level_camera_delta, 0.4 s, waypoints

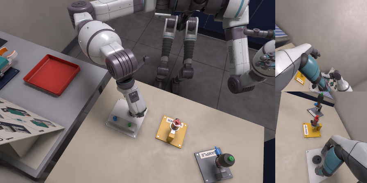R -5 660 329, -13 95 28, 42 31 -85, 38, tips 21 18 153, 22 98 155, 8 54 92. L 406 382 422, -100 5 4, 4 6 100, 119, tips 21 13 152, 30 -130 154, 6 -130 154. Camera 744, 2 85 52, 100 -2 0

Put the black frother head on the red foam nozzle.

R500512500500500500496t500503500i500497500m500500500 L500500500
